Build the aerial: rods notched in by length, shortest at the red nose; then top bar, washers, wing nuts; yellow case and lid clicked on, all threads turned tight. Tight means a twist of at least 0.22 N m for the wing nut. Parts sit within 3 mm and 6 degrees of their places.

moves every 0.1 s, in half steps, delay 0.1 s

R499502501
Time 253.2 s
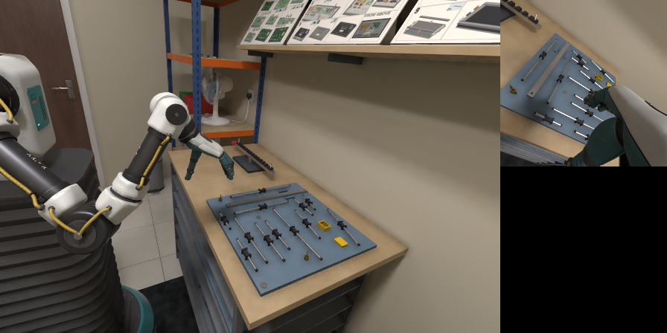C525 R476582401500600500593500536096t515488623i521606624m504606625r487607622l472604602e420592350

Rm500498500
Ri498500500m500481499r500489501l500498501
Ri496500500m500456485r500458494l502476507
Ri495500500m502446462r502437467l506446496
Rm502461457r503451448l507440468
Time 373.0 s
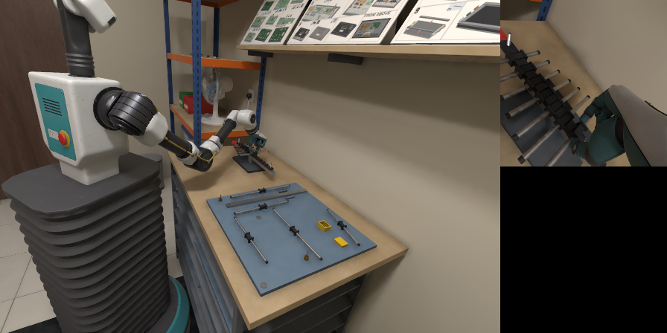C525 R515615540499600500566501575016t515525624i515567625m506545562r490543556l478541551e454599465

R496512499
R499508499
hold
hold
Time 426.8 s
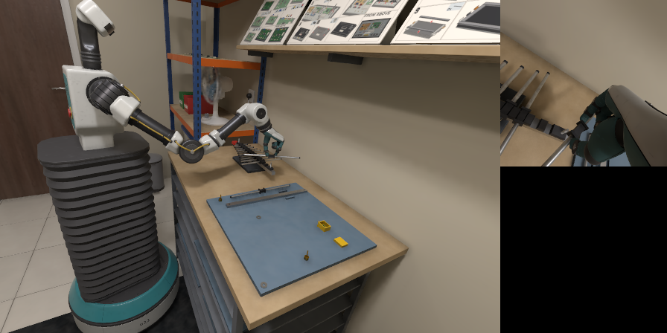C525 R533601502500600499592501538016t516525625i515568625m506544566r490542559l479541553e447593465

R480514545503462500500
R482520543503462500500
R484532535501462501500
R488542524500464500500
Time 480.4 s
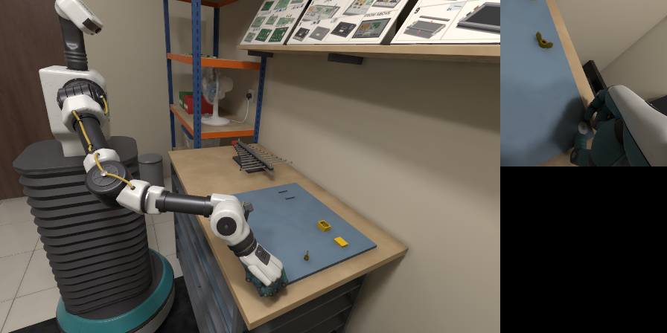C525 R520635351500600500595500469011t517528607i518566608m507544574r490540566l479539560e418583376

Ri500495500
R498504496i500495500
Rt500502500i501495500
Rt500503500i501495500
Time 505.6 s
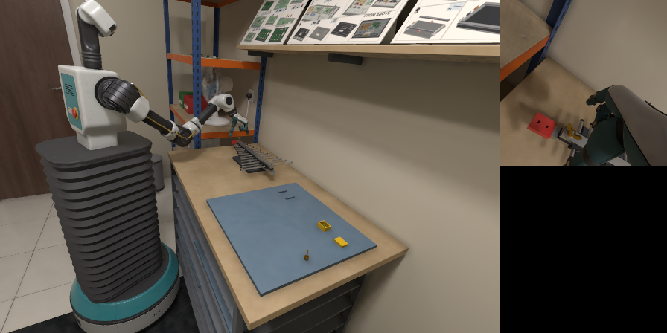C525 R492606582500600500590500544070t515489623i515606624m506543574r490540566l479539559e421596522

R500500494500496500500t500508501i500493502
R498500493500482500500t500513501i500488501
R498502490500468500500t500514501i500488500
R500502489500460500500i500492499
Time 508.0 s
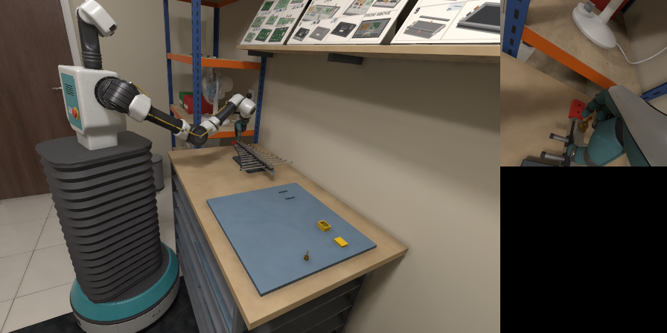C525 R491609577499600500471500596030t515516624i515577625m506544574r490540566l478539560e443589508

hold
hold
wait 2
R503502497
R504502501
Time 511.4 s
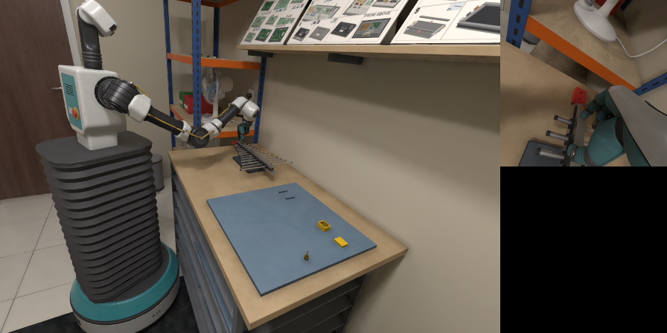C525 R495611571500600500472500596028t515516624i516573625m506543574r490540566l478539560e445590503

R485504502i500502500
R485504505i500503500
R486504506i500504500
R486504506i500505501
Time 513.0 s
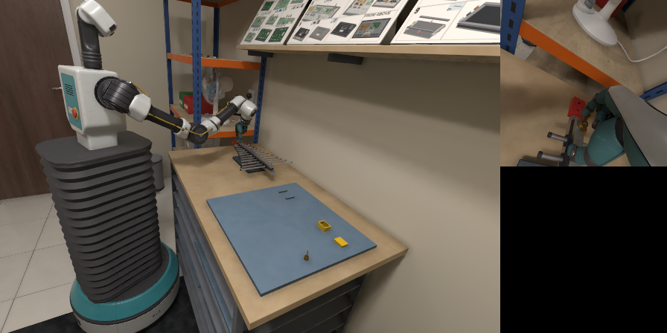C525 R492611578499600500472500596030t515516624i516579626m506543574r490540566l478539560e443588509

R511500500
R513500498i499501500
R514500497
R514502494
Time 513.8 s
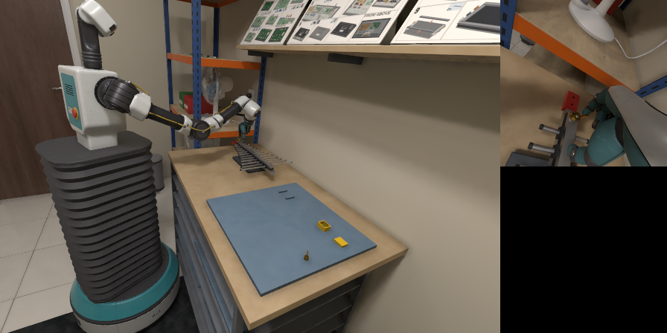C525 R497611578499600500471500596031t515516624i515580626m506543574r490540566l478539560e445583510

R507502484i500496500
R505502483i500495499
R502502483
R502502483i500495499
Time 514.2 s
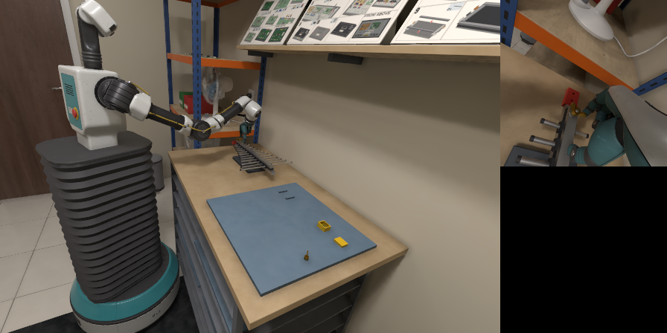C525 R498611576499600500472500596031t515516624i514580626m506543574r490540566l478539560e446583509

R499502483i501495500
R497500483
R494502483i501494500
R494502483
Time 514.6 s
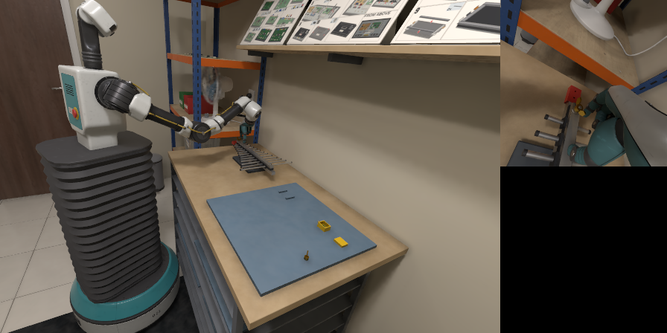C525 R498611574499600500472500596030t515516624i514579626m506543574r490540566l478539560e446585507

R492502485
R491502486i501494499
R487502488
R487502491
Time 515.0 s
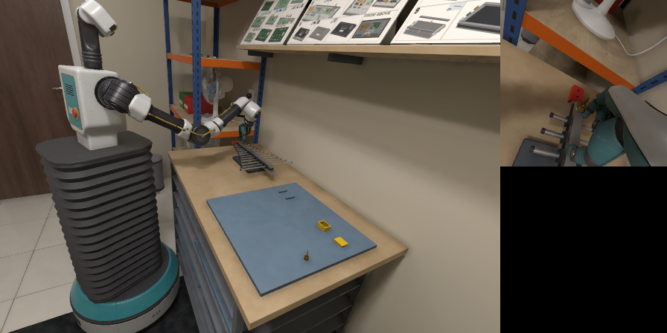C525 R497611572500600500472500596029t515516624i514576625m506543574r490540566l478539560e446587505

R484502493i502498500
R486502495
R484502496i502500501
R484504499i501501501
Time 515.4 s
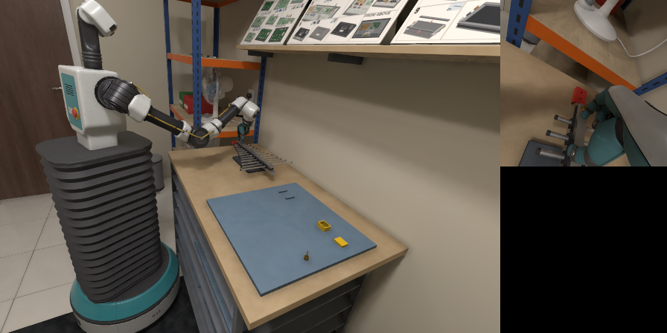C525 R495611571500600500472500596028t515516624i515574625m506543574r490540566l478539560e445590503

R485504502i500502501
R486504503i500503500
R486504506
R488504508i500504500
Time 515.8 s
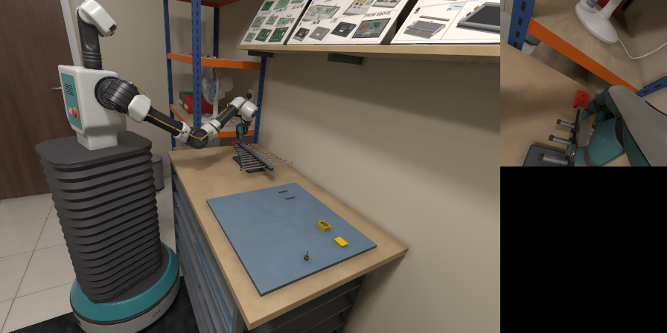C525 R493611571500600500472500596028t515516624i515574625m506543574r490540566l478539560e444591503

R489502509i500505500
R490502510i500506500
R492502512
R495502512i500506501
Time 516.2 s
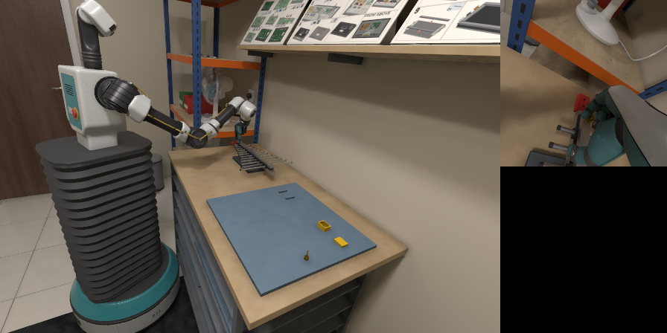C525 R491611573499600500472500596028t515516624i516575625m506543574r490540566l478539560e443592505

R498502511
R500502511i499505500
R505502510
R507500507
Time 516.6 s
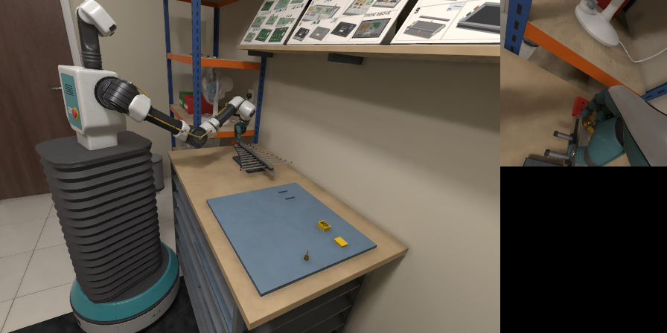C525 R491611576499600500472500596030t515516624i516578626m506543574r490540566l478539560e442590507

R507500507
Ri499500500
hold
Ri499500500
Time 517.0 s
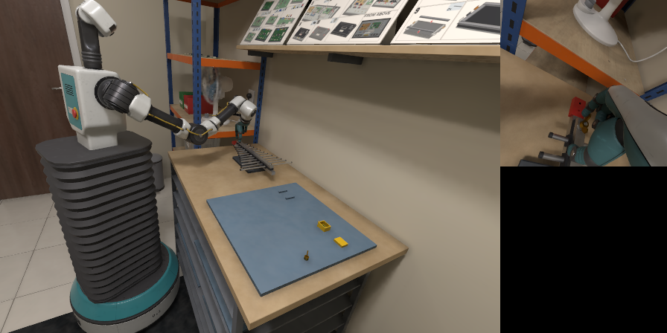C525 R492611578499600500471500596030t515516624i515579625m506543574r490540566l478539560e443588509

Ri499500500
hold
R503502497
R508502500
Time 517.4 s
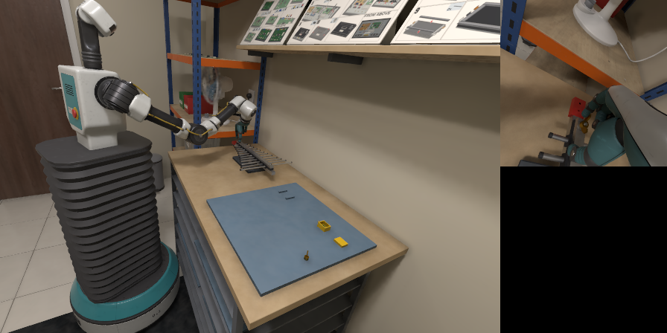C525 R492611578499600500472500596030t515516624i515579625m506543574r490540566l478539560e443588509

R510500501i500499500
R513500501
R513502498
R514502497i499500500
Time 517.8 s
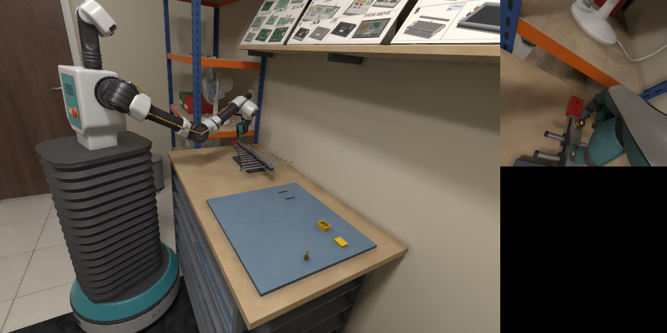C525 R494611579499600500471500596030t515516624i515578626m506543574r490540566l478539560e443586510

R513502495
R512500492
R511502491
R512502490i499498500
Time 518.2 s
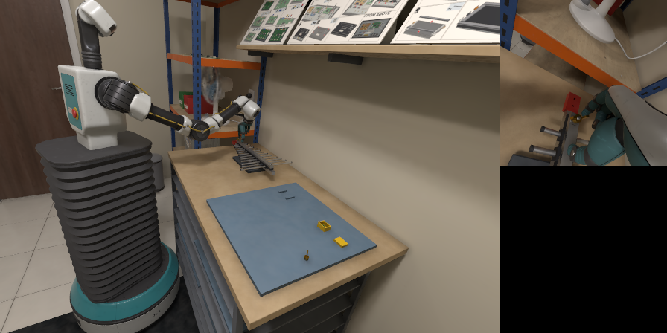C525 R496611578499600500472500596030t515516624i515579626m506543574r490540566l478539560e445584510

R511502488
R508500486
R505502483i500496499
R505502483
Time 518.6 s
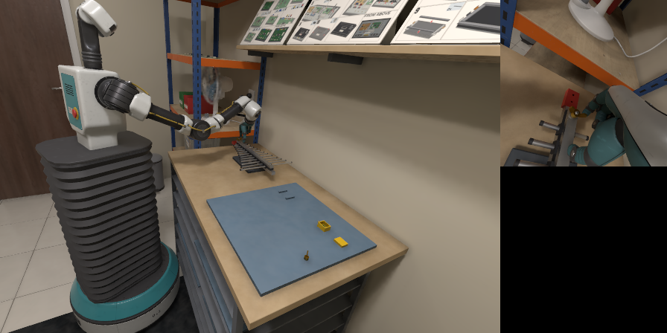C525 R498611577499600500472500596031t515516624i514580626m506543574r490540566l478539560e446583509

R504502481
R499500483i501495500
R498502482
R497502483500500500500i501494500
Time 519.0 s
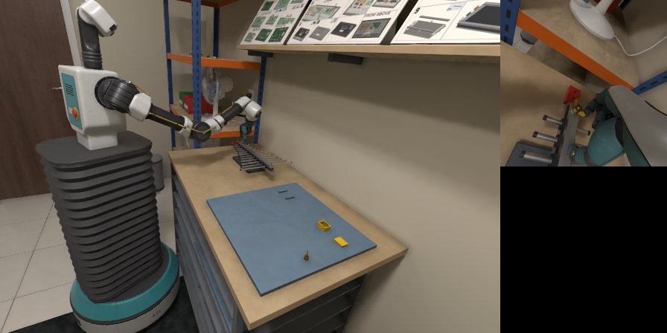C525 R498611575499600500472500596031t515516624i514580625m506543574r490540566l478539560e446584507

R494502483
R491502483
R490502485i501494499
R488502486
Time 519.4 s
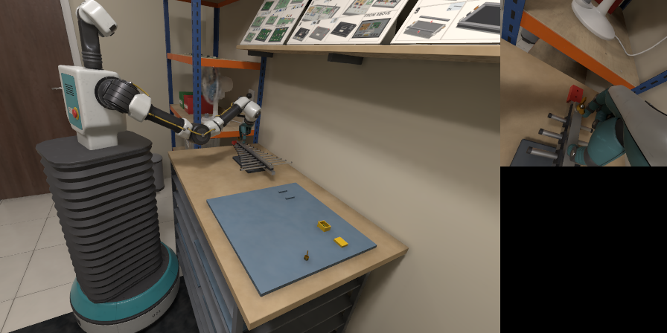C525 R498611572500600500472500596030t515516624i514578625m506543574r490540566l478539560e446587505

R487502491
R486504492i501497500
R484504493i501498500
R484504496i501500501
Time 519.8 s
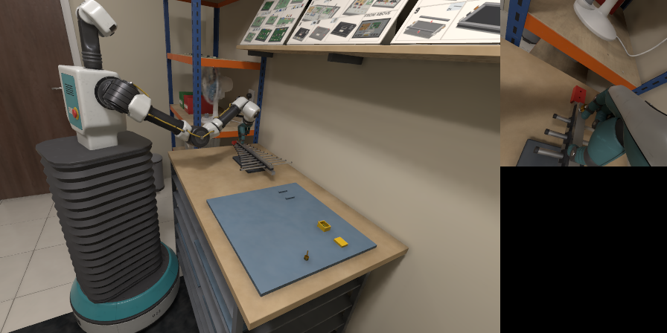C525 R496611571500600500472500596028t515516624i515574625m506543574r490540566l478539560e445589503

R484502499
R483504501i501502501
R485504502
R487504505i501503500
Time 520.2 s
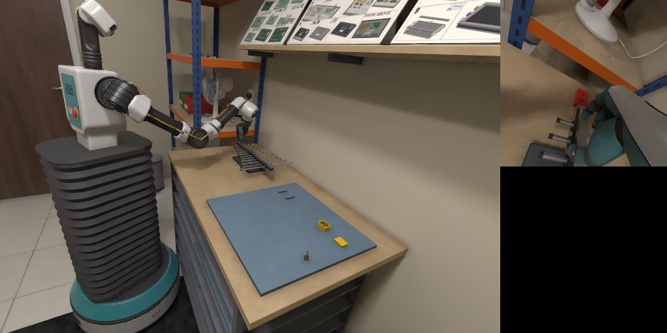C525 R493611571500600500472500596028t515516624i515574625m506543574r490540566l478539560e444591503

R489502506i501504500
R489502509
R490502510i500505500
R493502510i500506500
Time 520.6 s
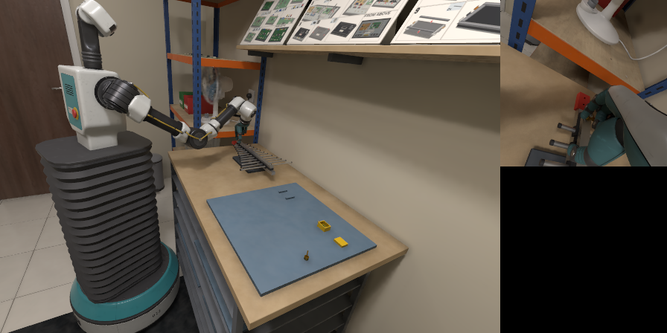C525 R491611573500600500472500596028t515516624i516574625m506543574r490540566l478539560e443592504

R495502512
R498502511i499506500
R500502511
R502502510
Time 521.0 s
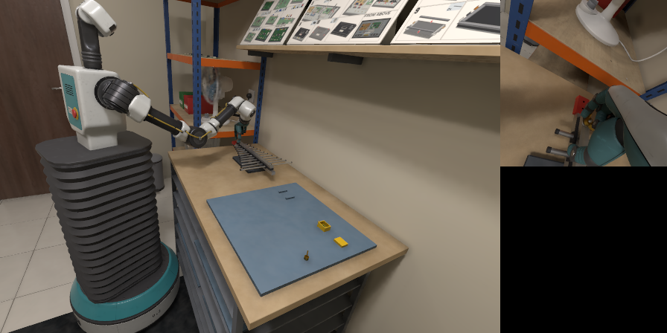C525 R491611575499600500472500596030t515516624i516578625m506543574r490540566l478539560e442591506

R505502510
R507502507
R509502505i499502501
R510500504
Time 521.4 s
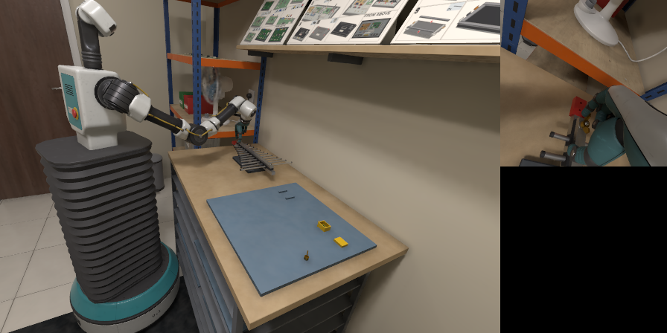C525 R492612578499600500471500596031t515516624i516579625m506543574r490540566l478539560e442589508

R510500504i499501500
R511502500i499500500
R511502500
R514500497i499500500
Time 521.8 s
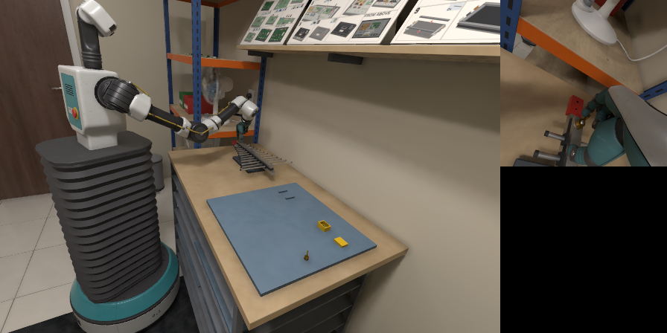C525 R494612579499600500471500596031t515516624i515580626m506543574r490540566l478539560e443586510

R513502495i499499499
R512502492
R512502490i499498499
R511500488
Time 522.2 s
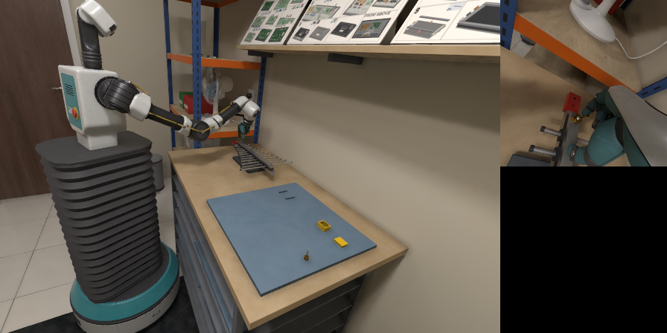C525 R496612579499600500471500596031t515516624i515580625m506543574r490540566l478539560e445584510

R509500487i499497500
R508500486
R507502484i500496500
R505502483i500495500
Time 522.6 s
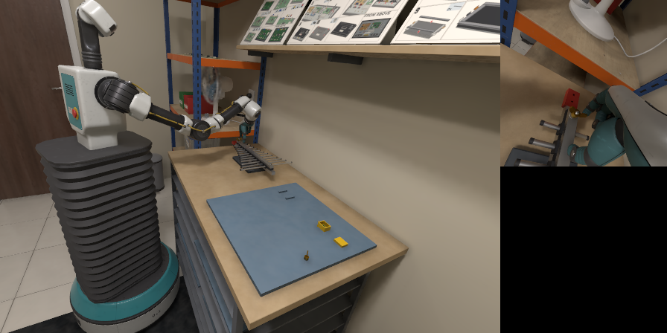C525 R498611577499600500471500596031t515516624i514580625m506543574r490540566l478539560e446583509

R504502481i501494500
R501502482
R498502482i501494500
R497502483i501494500
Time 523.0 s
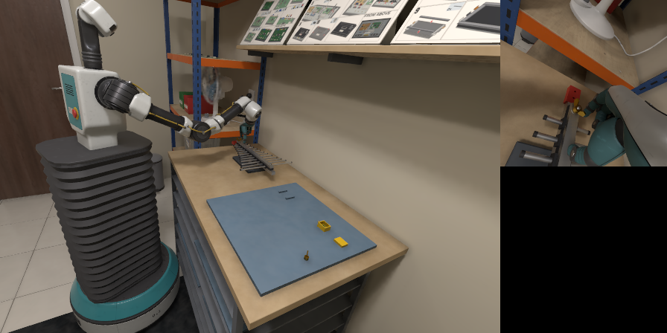C525 R498611575500600500472500596031t515516624i514579625m506543574r490540566l478539560e446584507

R494504483
R492504485i501494500
R490504485
R488502486i501495499
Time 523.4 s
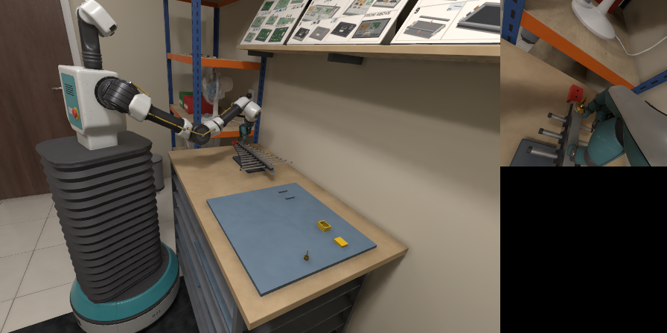C525 R498611572500600500472500596029t515516624i514577626m506543574r490540566l478539560e446587505

R485502489
R486502492
R484504493i501499500
R486504495i501500500
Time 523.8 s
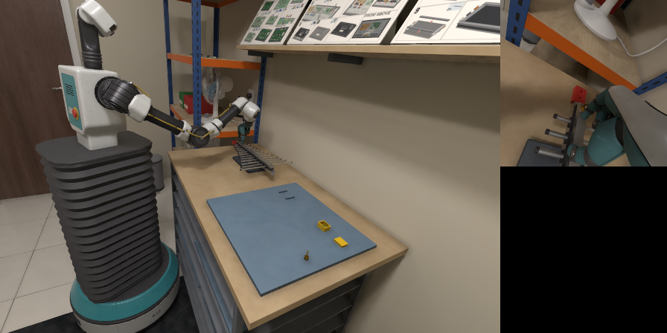C525 R496611571500600500472500596028t515516624i515574625m506543574r490540566l478539560e445589503

R484504499i501501500
R485504502i501502501
R485502502i501503501
R486502503i501504501
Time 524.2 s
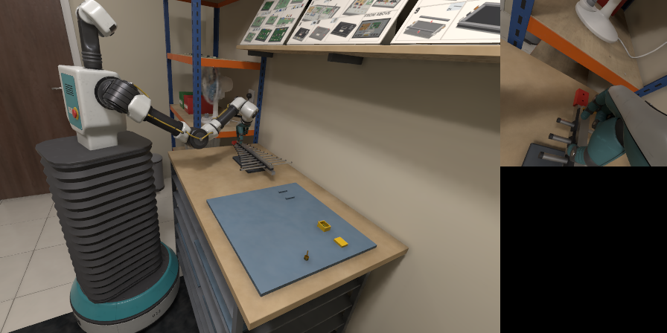C525 R493611571500600500472500596028t515516624i515574625m506543574r490540566l478539560e444591503

R489504506i500504500
R490504507i500505500
R492502509i500505500
R493502510i500506500
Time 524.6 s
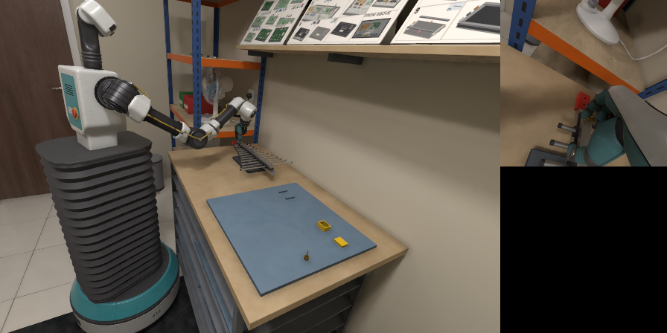C525 R491612573500600500472500596028t515516624i516575625m506543574r490540566l478539560e443592504

R495502512
R498502511
R500502511i499505500
R505502510
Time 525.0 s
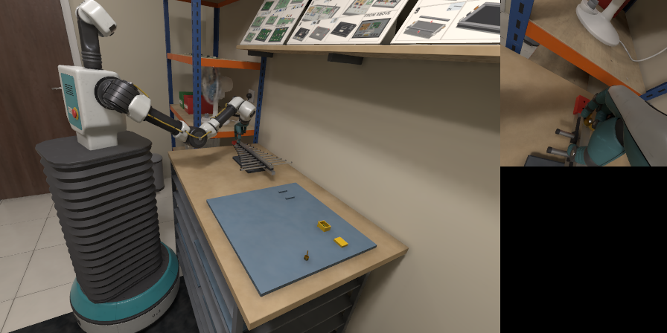C525 R490612575499600500472500596030t515516624i516578625m506543574r490540566l478539560e442591506

R506500508
R506500508
R507502507i499501500
R510502504
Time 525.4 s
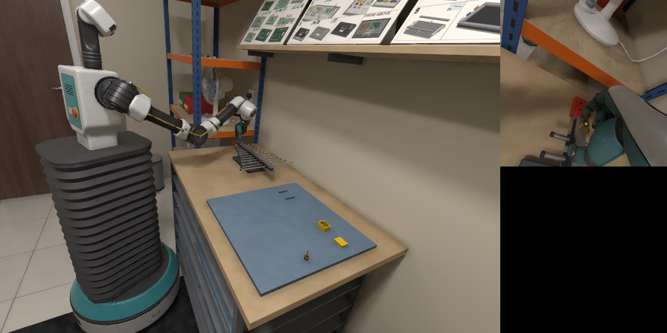C525 R492612578499600500471500596031t515516624i515580625m506543574r490540566l478539560e442589508

R511500502i499500501
hold
Ri499500500
hold
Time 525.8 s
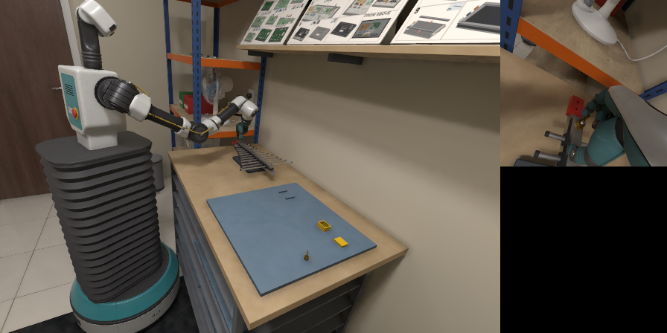C525 R493612579499600500471500596030t515516624i515579626m506543574r490540566l478539560e443587510

hold
R503502497i499500500
R508502497
R511502497i499499500
R514502497
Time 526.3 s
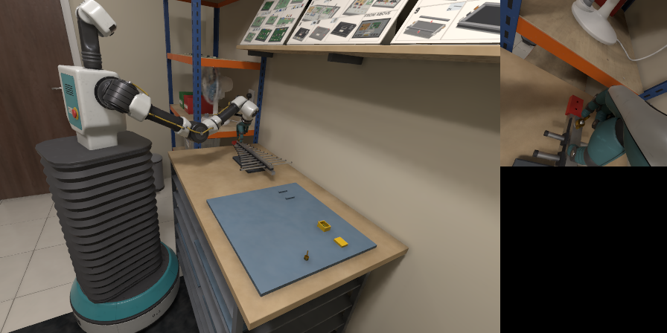C525 R494612579499600500471500596030t515516624i515578626m506543574r490540566l478539560e443586510

R510502495
hold
Ri499499499
hold
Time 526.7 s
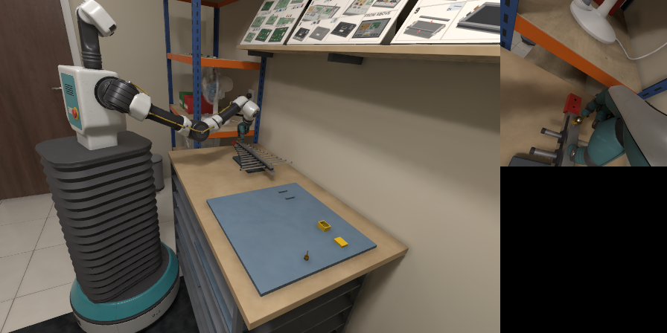C525 R495612579499600500471500596030t515516624i515579625m506543574r490540566l478539560e444584510

hold
R497500503500500500500t500510500i499500500
R492502509500498500500t500512500
R488502513500496500500t500511500i500500501
R486504509500496500500t500500499i501496500r500500499l501500499
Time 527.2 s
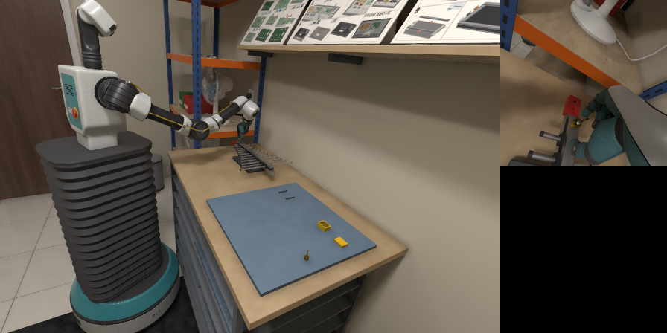C525 R494612581499600500470500595021t515525624i514579625m506543574r490540566l478539560e444584511

R492500503t500503499i501489499m500500498r500500498l501500498
R496502499500498500500t499502500i500490500m500501500r499500500l501500500
Rt500501500i500489500m500500501r500500501l500500501
Rt500501500i500496500m500500501r500500501l500500501
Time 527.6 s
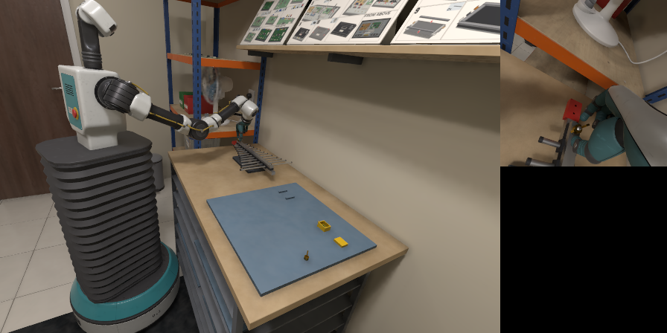C525 R493612582499600500468500595013t515528624i515569625m506544574r490540566l479539559e443583513

Ri500497500
Rt501505499i501494498m500500499r500500499l500500499
Rt500502501i500497500m499500500r499500500l500500499
Rt500503500i500496499m500500499r500500499
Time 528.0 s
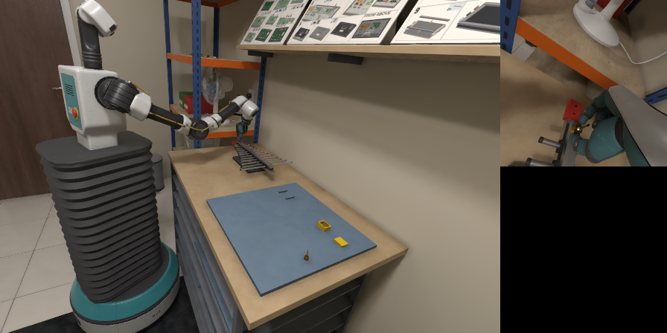C525 R493612582499600500468500595007t516531623i516562624m506544574r490540566l479539559e443583513

Rt499499501i499501501m500500501r500500501l500500501
Rt500505499i500496499m501500500r500500499l501500500
Rt500499500i500501500m500500501r500500501
Ri500502500
R498500496i500503501
Ri500501501
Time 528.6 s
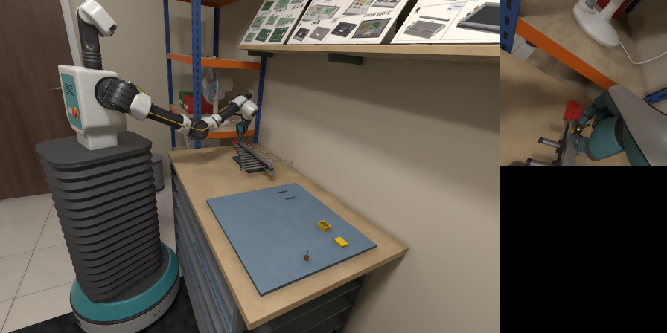C525 R493612582499600500468500595006t515532624i516562625m506543574r490540566l479539559e443583513

hold
R498502496
hold
R498502496500508500500
R498500496501524501500
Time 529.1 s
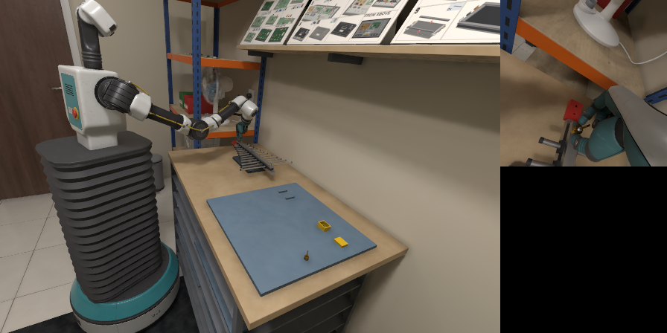C525 R493612582499600500469500595007t515531624i516563626m506544575r490540567l479539559e443584513

R498502496501536501500
R500502494501540499500
R501502496501540499500
R500500497500540500500
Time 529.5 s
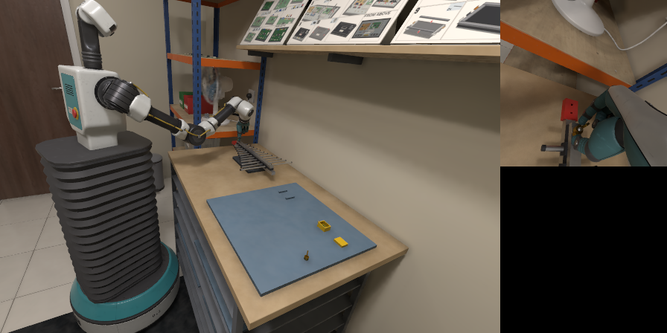C525 R493612582500600500492500600008t515531624i516563626m506544575r490540567l479539559e440590511

R500500497500540500500
R500502497500540500500
R501502496500540500500i499500499
R501500496500540500500
